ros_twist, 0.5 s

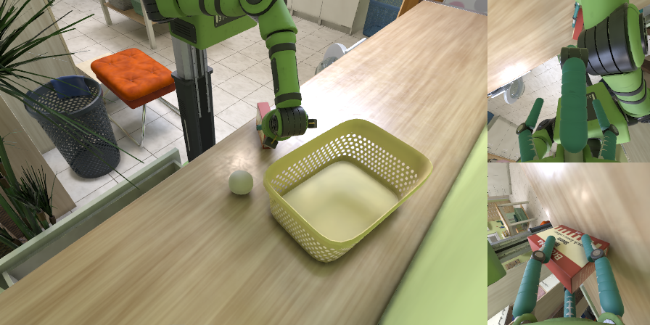R 412 -139 959, -57 46 -68, 77 1 -63, 49. L 345 -54 1343, 0 0 -100, 0 -100 0, 102. Camera 807 -702 1533, -45 51 -73, 74 67 2

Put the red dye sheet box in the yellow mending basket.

right_twist: {linear: {x: 0.051, y: -0.005, z: 0.137}, angular: {x: 0.00, y: 0.00, z: -0.55}}
right_gripper: {position: 0.040}
left_twist: {linear: {x: 0.000, y: 0.000, z: 0.000}, angular: {x: 0.00, y: 0.00, z: 0.00}}
left_gripper: {position: 0.102}
